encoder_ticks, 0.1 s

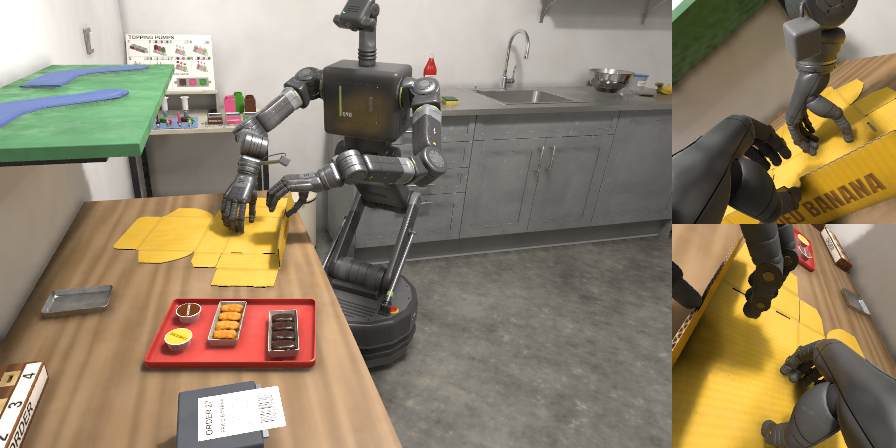R joints 68 16 -57 67 36 -68 33, 666 -85 17, 0 0 -100, 99 16 0, 57, tips 15 13 124, 20 86 126, 4 84 125, -12 83 122, -27 86 109. L joints 62 20 -44 66 85 -48 -41, 657 26 81, 25 -41 -88, -46 75 -48, 33, tips 14 -24 124, 21 -73 125, 4 -72 125, -12 -73 122, -28 -75 109. Torso joints 234. Base. Camera 1689 669 595, -82 -38 -42, -43 90 2
2821,2233,1395,2811,2462,1276,2426,57,15,13,124,20,86,126,4,84,125,-12,83,122,-27,86,109,2750,2270,1552,2803,3016,1504,1576,33,14,-24,124,21,-73,125,4,-72,125,-12,-73,122,-28,-75,109,234,0,0,2048

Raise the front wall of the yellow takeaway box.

2812,2230,1389,2800,2462,1283,2422,42,15,17,124,21,82,126,4,82,125,-12,83,122,-27,86,109,2802,2215,1536,2696,3027,1463,1528,17,13,-30,123,21,-73,126,4,-73,125,-12,-74,122,-27,-75,109,233,0,0,2048
